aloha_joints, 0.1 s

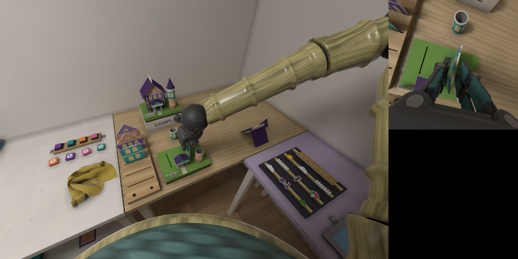R joints 122 22 61 132 77 55 83, 548 76 119, 34 19 -92, 50 -87 0, 22. Torso joints 589. Base. Head 5 45. Camera 131 6 620, 71 6 -70, 8 -100 0
[2.130, 0.390, 1.073, 2.308, 1.351, 0.952, 1.451, 0.20, 0.589, 0.000, 0.000, 0.000, 0.081, 0.781]

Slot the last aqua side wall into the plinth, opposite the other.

[2.144, 0.392, 1.080, 2.310, 1.384, 0.958, 1.434, 0.20, 0.589, 0.000, 0.000, 0.000, 0.081, 0.781]
